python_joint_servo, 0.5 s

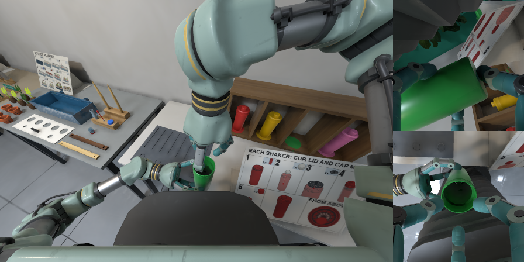R joints 118 16 -84 128 152 -102 -79, 284 -15 1158, -1 0 -100, -75 -66 1, 43, tips 0 -30 146, 26 15 146, -26 15 147. L joints 22 41 -53 119 139 -51 -68, 283 -13 978, -21 -98 1, -1 -1 -100, 58, tips 0 33 146, 33 -20 146, -33 -21 146. Torso joints 411. Base. Head 0 48. Camera 107 8 1444, 66 0 -75, 0 -100 1
right.servo_j([2.059, 0.285, -1.459, 2.226, 2.647, -1.776, -1.373])
right.gripper.move(0.043)
right.move_thumb(0.000, -0.030, 0.146)
right.move_index(0.026, 0.015, 0.146)
right.move_middle(-0.026, 0.015, 0.147)
left.servo_j([0.381, 0.721, -0.931, 2.081, 2.427, -0.894, -1.182])
left.gripper.move(0.058)
left.move_thumb(0.000, 0.033, 0.146)
left.move_index(0.033, -0.020, 0.146)
left.move_middle(-0.033, -0.021, 0.146)
torso.move(0.411)
base.move(0.000, 0.000, 0.000)
head.move(0.000, 0.838)

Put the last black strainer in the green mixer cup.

right.servo_j([2.059, 0.289, -1.457, 2.231, 2.646, -1.775, -1.373])
right.move_index(0.025, 0.014, 0.146)
right.move_middle(-0.026, 0.015, 0.146)
left.servo_j([0.382, 0.719, -0.934, 2.083, 2.422, -0.890, -1.179])
left.gripper.move(0.043)
left.move_thumb(0.000, 0.021, 0.142)
left.move_index(-0.005, -0.010, 0.131)
left.move_middle(0.005, -0.009, 0.129)
base.move(-0.030, -0.086, 0.001)
head.move(0.002, 0.838)
